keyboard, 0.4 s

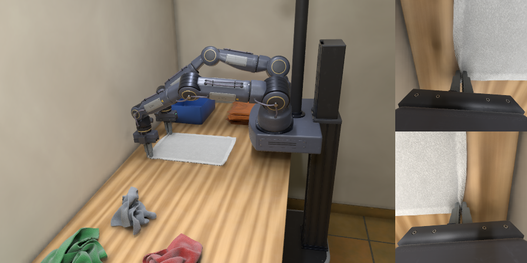R -196 794 1750, 8 100 -3, -95 8 30, 5. L -272 794 1501, 8 100 -3, 95 -9 -31, 4. Base. Camera 809, -2 41 91, 100 5 0

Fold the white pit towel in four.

R> d1 r1 s1 x5 L> x1
